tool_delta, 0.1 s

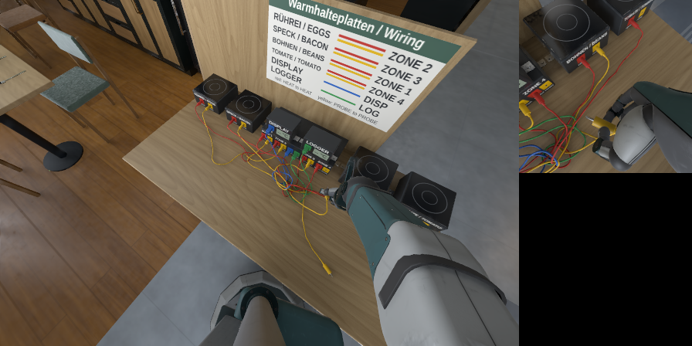R 220 621 247, -46 75 47, 76 61 -23, 1, tips 17 36 105, 18 58 108, 6 45 63. Base. Head 108 62. Camera 1579, 0 88 47, 100 0 0

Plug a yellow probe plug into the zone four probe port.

R523517522501519515499t503516491i503485491m500500500 B500500500
